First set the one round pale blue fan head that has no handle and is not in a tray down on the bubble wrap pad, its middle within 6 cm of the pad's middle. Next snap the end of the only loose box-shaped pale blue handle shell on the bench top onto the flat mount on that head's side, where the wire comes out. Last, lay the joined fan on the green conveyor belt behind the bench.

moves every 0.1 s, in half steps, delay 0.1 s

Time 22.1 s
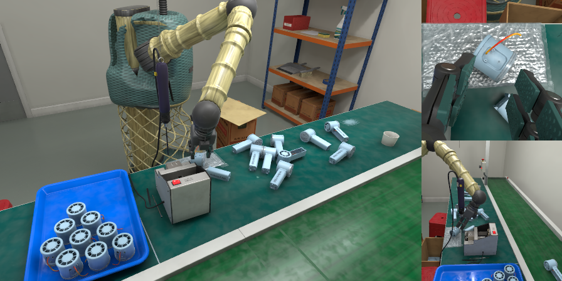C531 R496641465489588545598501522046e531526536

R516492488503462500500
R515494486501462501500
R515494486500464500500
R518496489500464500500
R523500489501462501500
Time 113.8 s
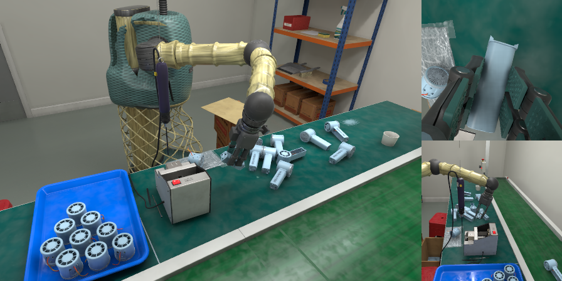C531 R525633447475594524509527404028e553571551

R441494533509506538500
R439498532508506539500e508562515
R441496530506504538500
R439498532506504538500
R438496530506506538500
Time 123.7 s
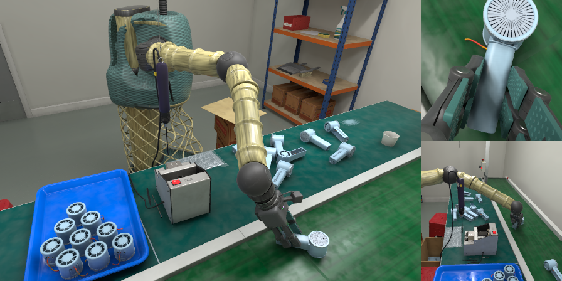C531 R564657383554584494472511405028e522572500

hold
hold
hold
R500498503500500500532
hold
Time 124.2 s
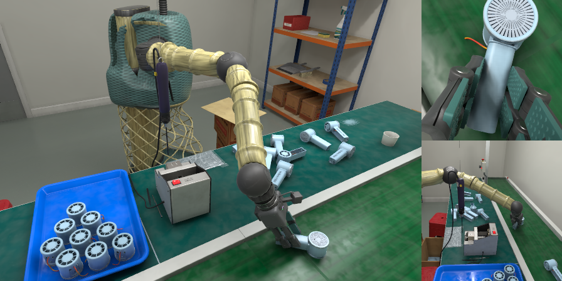C531 R564658383554584494472511405028e522572500

hold
hold
hold
hold
R490482502
R473454506
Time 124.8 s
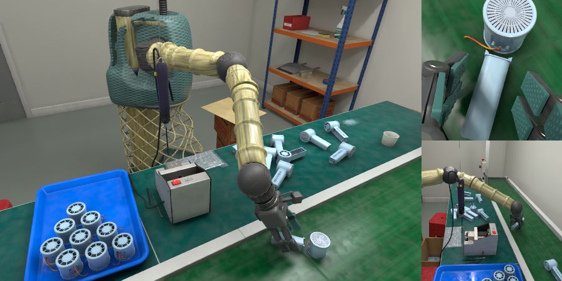C531 R564658384554584494472511405060e522572500

R461432513
R459422522
R465426527
R467432527
R473446524
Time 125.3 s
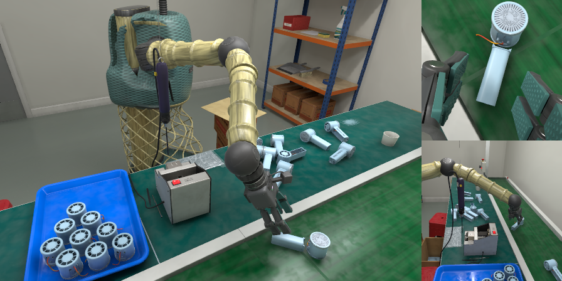C531 R555642387554584494472511405060e524558505

R483462519
R489478512
hold
hold
R501498501
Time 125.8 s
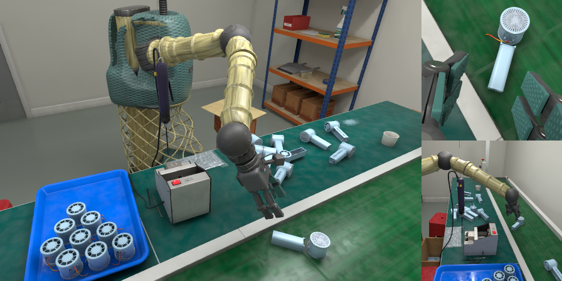C531 R550633391554584494472511405060e525551509

hold
hold
hold
R500498503
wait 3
R526518491494502492512
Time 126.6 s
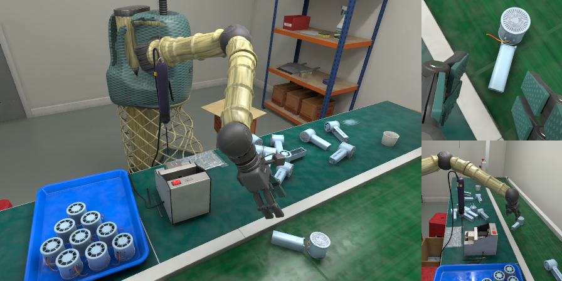C531 R550633391554584494472511405060e525551509

R553538480486502485500
R564550474483504482500
R561550474483504482500
R558544477486504482500
R553540480486504482500
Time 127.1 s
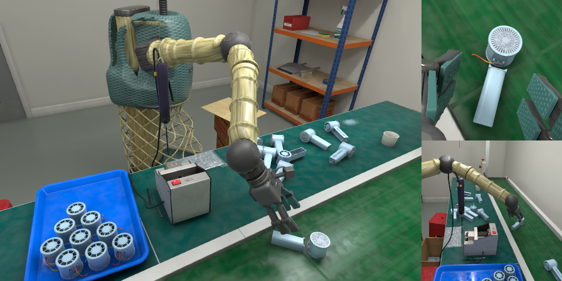C531 R562643386563576485471505404072e525557507

R540532485488502486500
R525522490491502492500
R512508495
hold
hold
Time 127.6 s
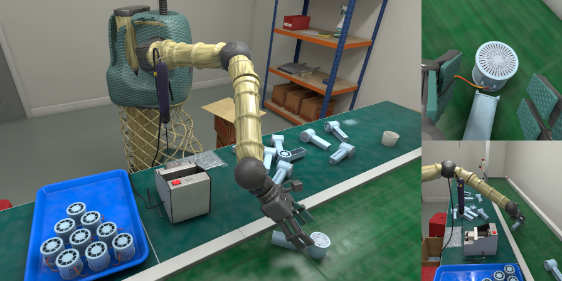C531 R572650382569568478470500405072e525564505

hold
R518514498
R535530491500500500497
R536536490
R526528491
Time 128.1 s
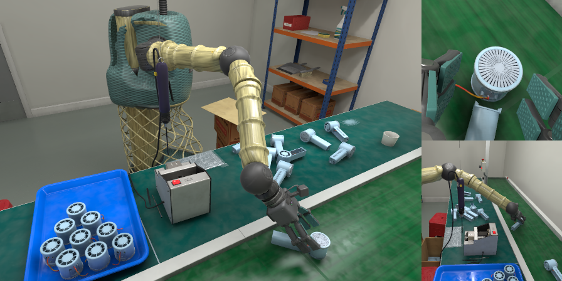C531 R577655381569569478470500405070e525568504

R518516495
R514508499
R507504501
hold
hold
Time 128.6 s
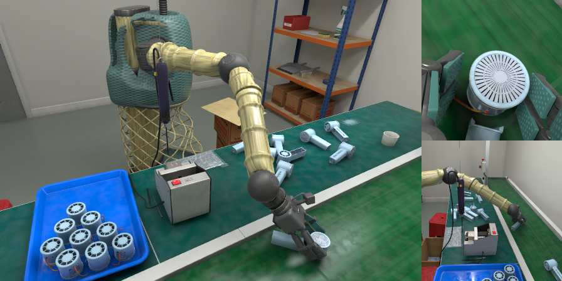C531 R581659380569568478470500405069e524574502

R499496501500500500473
hold
hold
hold
hold
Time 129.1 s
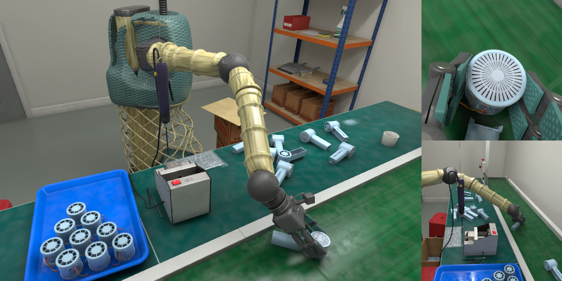C531 R581659380570568478470500405052e524574502

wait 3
R500468506
R496440513502500504500
R481438534504500514500
R459454555508498524500
R446470572510498531500
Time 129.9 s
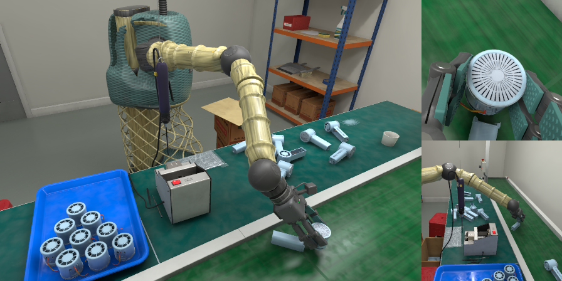C531 R579650383567572479470500405052e527566506

R436478580512498535500
R429484582513498539500
R428486583513498539500
R430482585513498539500e541494569
R431480586515500537500e538500566
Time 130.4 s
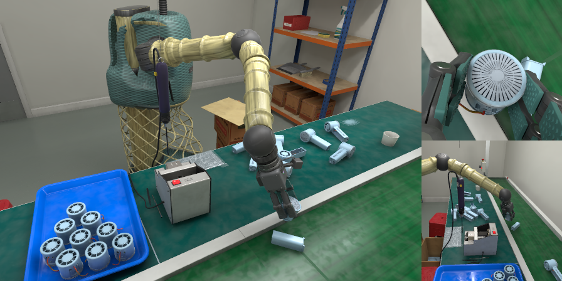C531 R561644403542590487471500404052e537555524

R430482585515500537500e533500565
R428484583513498539500e530502562
R430484585513498539500
R428486586513498539500
R427496585515498540500
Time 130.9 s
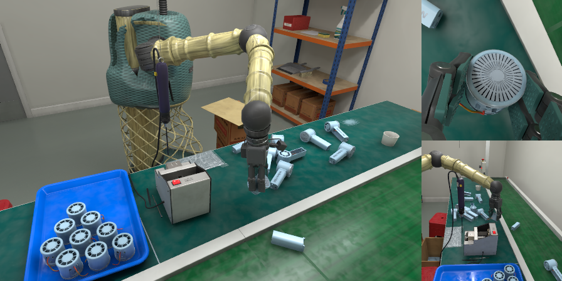C531 R542639426510599498471501404052e547555543

R424508582516498539500
R424516579515500537500
R424522579515500537500
R422524581513498539500
R421522579513498539500
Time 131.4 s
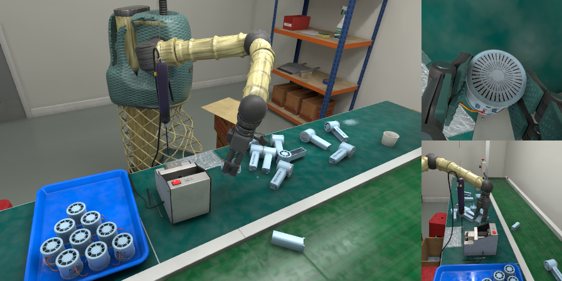C531 R522641447477597510471503404052e553563557

R422522578513498539500
R424524579513498536500
R425524578513500536500
R430524572512500535500
R446526554510500528500
